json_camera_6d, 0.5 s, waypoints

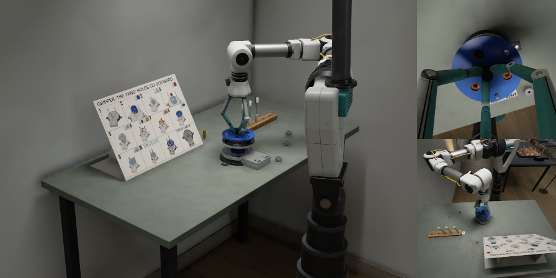R 111 -28 2408, 0 92 40, 100 1 -2, 14, tips 0 -13 198, 14 5 198, -12 5 198. Base. Camera 1043, 1 -92 -40
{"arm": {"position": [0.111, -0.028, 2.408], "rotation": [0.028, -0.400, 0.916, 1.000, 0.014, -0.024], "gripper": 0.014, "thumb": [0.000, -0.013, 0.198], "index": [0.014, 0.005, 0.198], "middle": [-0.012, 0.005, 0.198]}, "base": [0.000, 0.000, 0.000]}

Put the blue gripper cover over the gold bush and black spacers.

{"arm": {"position": [0.113, -0.030, 2.411], "rotation": [0.026, -0.399, 0.917, 1.000, 0.014, -0.023], "gripper": 0.000, "thumb": [0.000, -0.004, 0.195], "index": [-0.004, -0.003, 0.191], "middle": [0.002, -0.003, 0.193]}, "base": [0.000, 0.000, 0.000]}
